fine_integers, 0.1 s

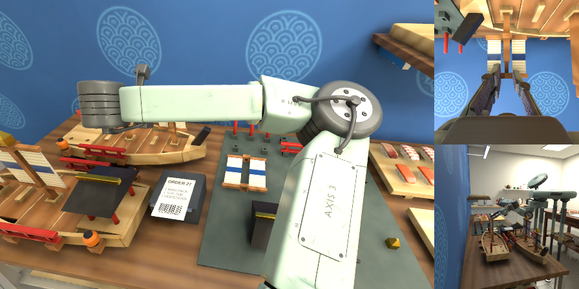R 600 405 210, 82 29 -50, -33 94 0, 23. Base. Head 29 40. Camera 230 41 498, 67 37 -65, 48 -88 0
59984,40485,20960,-3495,20735,2062,2301,0,0,0,5005,7012

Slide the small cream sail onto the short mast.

59978,40489,20815,-3498,20731,2062,1177,-6,-8,0,5017,7003
